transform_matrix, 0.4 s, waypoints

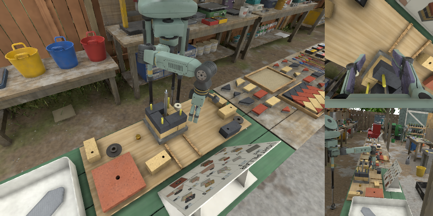R 804 54 156, 0 0 -100, 85 -52 0, 70. Base. Camera 1303 -182 715, -70 9 -70, 12 99 1
matrix: 0.521 0.853 -0.001 0.804 0.853 -0.521 -0.002 0.054 -0.003 0.000 -1.000 0.156; gripper: 0.070
base: 0.000 0.000 0.000

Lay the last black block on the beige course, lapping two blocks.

matrix: 0.969 0.245 0.003 0.814 0.245 -0.969 0.004 0.133 0.004 -0.003 -1.000 0.142
